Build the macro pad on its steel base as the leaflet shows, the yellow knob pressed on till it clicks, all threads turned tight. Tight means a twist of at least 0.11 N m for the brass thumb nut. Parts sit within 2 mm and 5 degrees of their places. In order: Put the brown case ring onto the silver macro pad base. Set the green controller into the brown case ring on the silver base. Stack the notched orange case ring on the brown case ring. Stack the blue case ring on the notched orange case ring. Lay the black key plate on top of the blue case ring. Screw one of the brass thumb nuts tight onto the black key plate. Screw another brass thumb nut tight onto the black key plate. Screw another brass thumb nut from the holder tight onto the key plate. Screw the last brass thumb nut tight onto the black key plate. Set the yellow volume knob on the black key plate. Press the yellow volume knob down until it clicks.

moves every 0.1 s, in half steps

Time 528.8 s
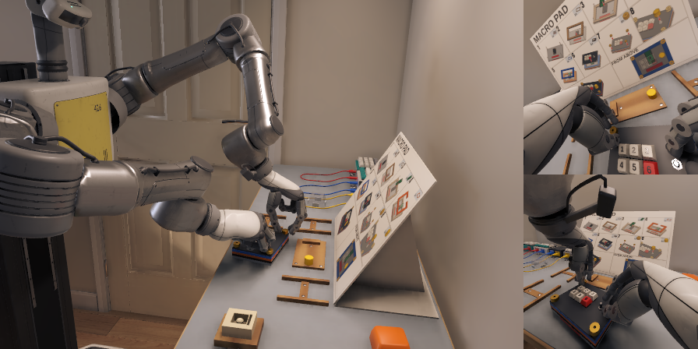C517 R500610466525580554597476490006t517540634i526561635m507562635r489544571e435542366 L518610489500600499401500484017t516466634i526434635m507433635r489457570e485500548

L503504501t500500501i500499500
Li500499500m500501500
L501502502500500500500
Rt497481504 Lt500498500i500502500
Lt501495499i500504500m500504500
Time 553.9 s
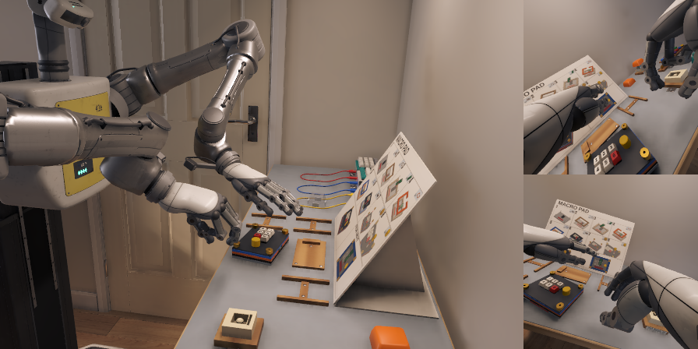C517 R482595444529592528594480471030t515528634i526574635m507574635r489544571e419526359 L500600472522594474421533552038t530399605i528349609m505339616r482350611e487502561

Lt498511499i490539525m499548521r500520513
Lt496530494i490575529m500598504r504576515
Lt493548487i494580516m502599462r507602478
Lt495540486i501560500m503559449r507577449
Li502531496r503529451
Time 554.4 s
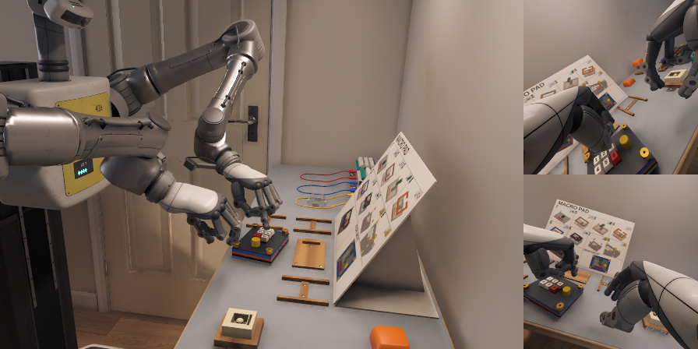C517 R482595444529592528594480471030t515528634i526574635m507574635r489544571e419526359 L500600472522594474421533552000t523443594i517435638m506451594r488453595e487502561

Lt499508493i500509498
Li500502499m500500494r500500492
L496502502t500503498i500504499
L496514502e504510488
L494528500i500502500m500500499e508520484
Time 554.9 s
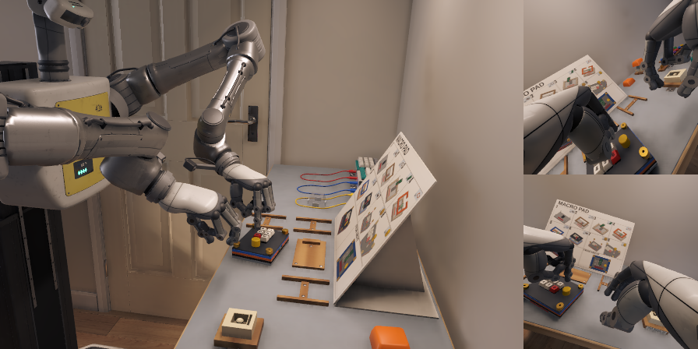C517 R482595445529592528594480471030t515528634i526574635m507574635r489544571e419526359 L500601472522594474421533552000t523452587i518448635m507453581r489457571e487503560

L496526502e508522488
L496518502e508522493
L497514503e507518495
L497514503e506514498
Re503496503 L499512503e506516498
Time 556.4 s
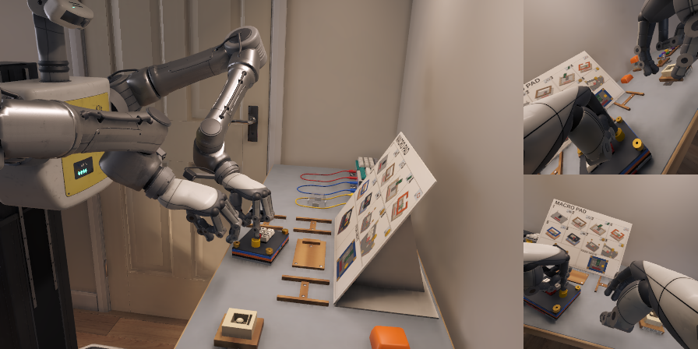C517 R482592442529592526593480469030t515528634i526574635m507574635r489544571e417523359 L500605472522594474421533552000t523452587i519447635m507453581r489457571e488506558

R492462428489520505500 L497434514501488502500i500501500
R491470409487522505500 L501424539502482504500
R491478404486524503500t500499500m500501500 L505428565502478504500
R495484403486524503500t499496500i500504500m500504500 L511446591502474504500e466448566
R496486405486524503500t499492500i500508500m500508500 L515470606503472503500e470466570
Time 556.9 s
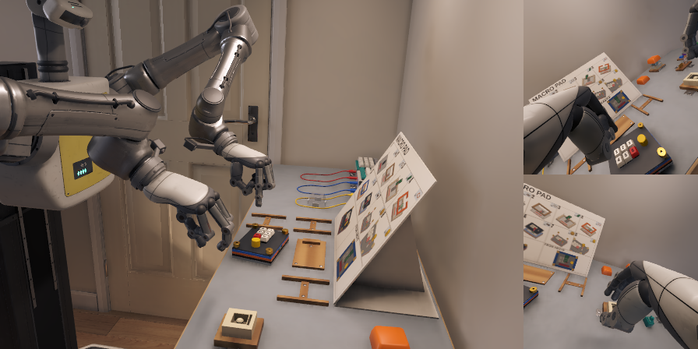C517 R480586419529595511586479453032t515526634i526575635m507575635r489544571e400517355 L501589483524595478413531539000t523452587i519448635m507453581r489457571e481492568

R494486401486524502500t498490500i500510500m500510500 L514484615503472503500e474480575
R494484401486524502500t498489500i500511500m500511500 L512492616503472503500e474488580
R492484402485524500500 L512492616503472503500e472492580
R493486403485524500500 L512492616503472503500e467496583
R494486405485524500500 L515490617503472501500e462496582
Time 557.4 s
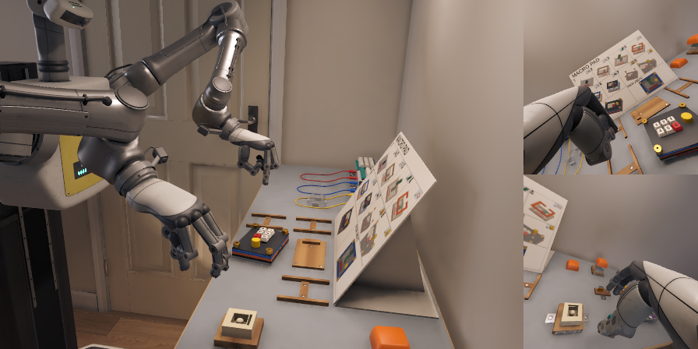C517 R479582393528596493575474439059t512513635i526588635m507588635r489544571e385516353 L505586512526596486406528518000t523452587i519448635m507453581r489457571e473488590

R495486413487522499500 L514492615503472501500
R494488433490518497500 L514492615502472499500
R495492457493512499500 L512492616504472498500
R498494479 L513492618504472498500e447508577
R500496494497502499500 L514492615502472499500e444510575
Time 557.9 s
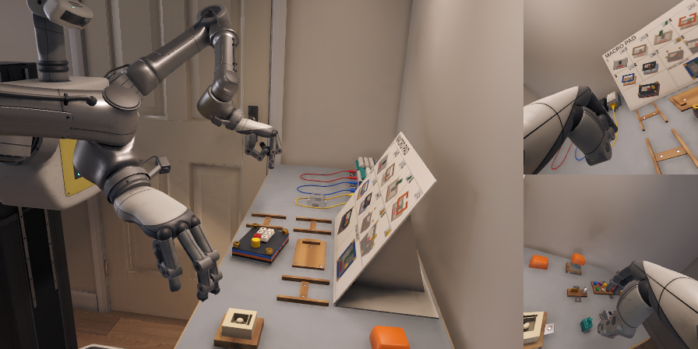C517 R478580377527595483566469432059t512513635i526589635m507589635r489544571e380515353 L509584541528596494404528495000t523452587i519448635m507453581r489457571e461490611

L514490615502472499500e441516573
L512490616502472499500e438534581
L514490613503472497500e438546581
L514492615503472497500
L513492611501472497500e438550566
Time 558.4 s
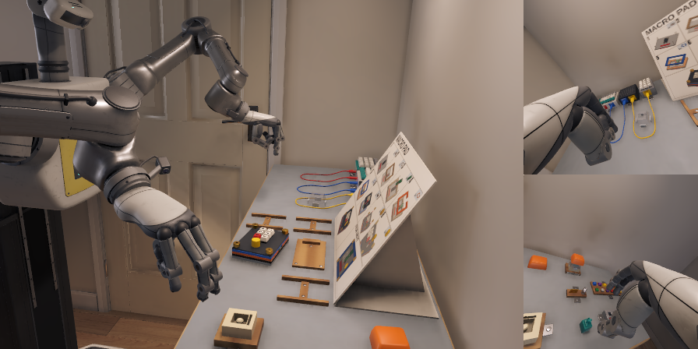C517 R479580377528594483566468432059t512513635i526589635m507589635r489544571e380516353 L513582570530595501408529473000t523452587i519448635m507453581r489457571e443498632

L512492603501474497500e443544556
L508494583501480497500
L505494556501486497500
L502496527501492497500
hold
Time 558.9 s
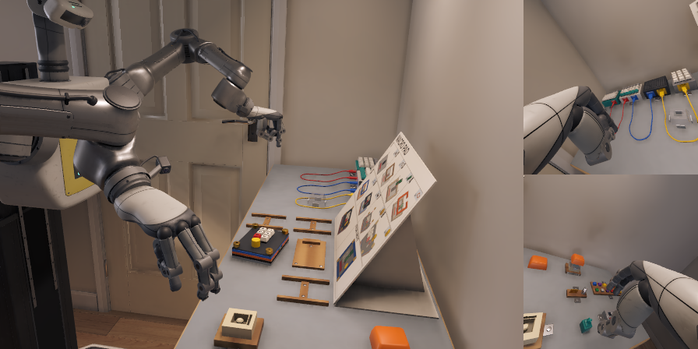C517 R479580377528594482566468432059t512513635i526589635m507589635r489544571e380515353 L515580589531595506414531459000t523452587i519448635m507453581r489457571e432506642

hold
L497498499
hold
hold
R496498500 L497496499
hold
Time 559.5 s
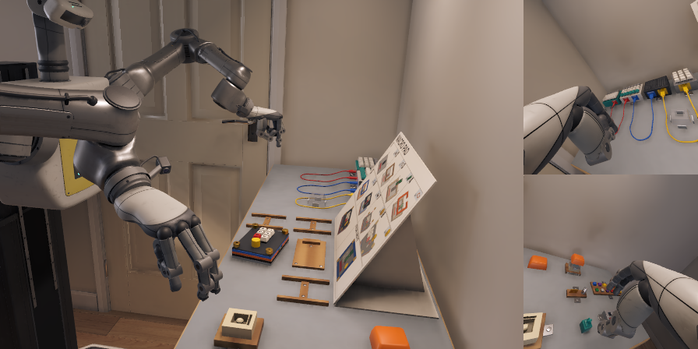C517 R479580377528594482566468432059t512513635i526589635m507589635r489544571e380515353 L515580589531595507414531459000t523452587i519448635m507453581r489457571e433506642

hold
hold
hold
hold
hold
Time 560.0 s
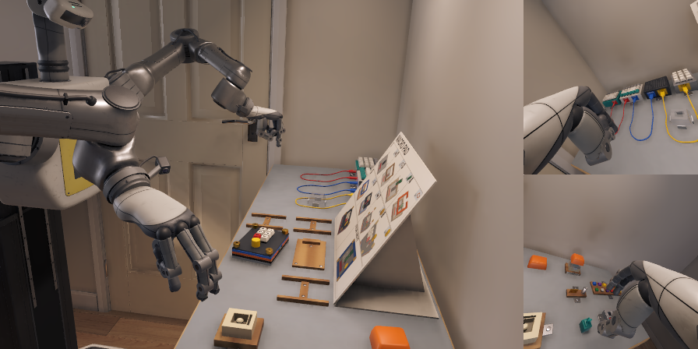C517 R478580377528594482566468432059t512513635i526589635m507589635r489544571e380515353 L515580588531595507414531459000t523452587i519448635m507453581r489457571e433506642

hold
hold
hold
hold
hold
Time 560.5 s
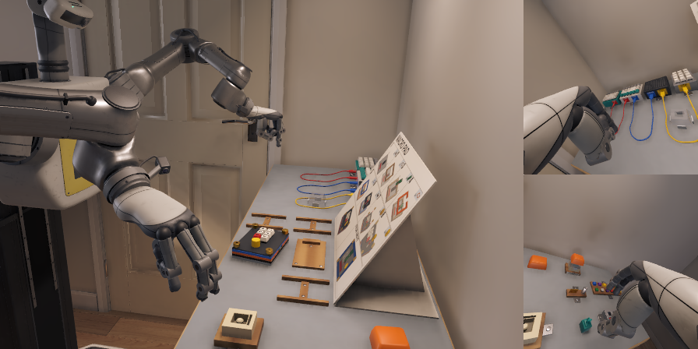C517 R478580377528594482566468432059t512513635i526589635m507589635r489544571e380515353 L515580588531595507414531459000t523452587i519448635m507453581r489457571e433506642

done
